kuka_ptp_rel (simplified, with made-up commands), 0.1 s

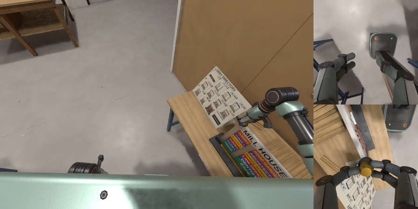R joints 1 51 99 52 -97 -89, 421 -471 328, 0 0 -100, -10 99 0, 19, tips 0 -19 129, 12 18 130, -12 17 130. L joints -52 4 139 1 -87 91, 152 251 241, 0 3 -100, -4 -100 -3, 49, tips 0 34 146, 12 -32 146, -12 -32 146. Torso joints 923. Base. Camera 122 0 942, 55 1 -83, 2 -100 0

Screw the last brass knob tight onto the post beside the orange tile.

R: PTP_REL {A1 0.10, A2 -0.31, A3 0.18, A4 -0.72, A5 -0.38, A6 11.68}
R: GRIP(4.5)
L: GRIP(49.6)
